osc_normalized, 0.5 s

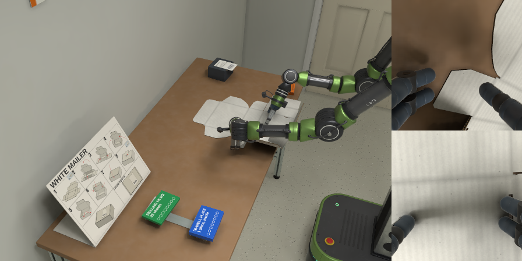R 591 -58 801, 27 -3 -96, 1 -100 4, 89, tips 0 -54 145, 12 53 147, -12 52 146. L 690 196 820, 16 -34 -93, 39 -84 37, 46, tips 0 33 145, 12 -31 147, -12 -31 146. Base. Camera 285 1591 2063, 30 -71 -63, -92 -39 0

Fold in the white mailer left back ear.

[0.000, 0.000, 0.000, 0.000, 0.000, 0.000, -0.44, 0.000, 0.000, 0.000, 0.000, 0.000, 0.000, 0.000, 0.000, 0.000, -0.005, -0.041, -0.073, 0.000, 0.000, 0.000, 0.27, 0.000, 0.000, 0.000, 0.000, 0.000, 0.000, 0.000, 0.000, 0.000, 0.000, 0.000, 0.000]
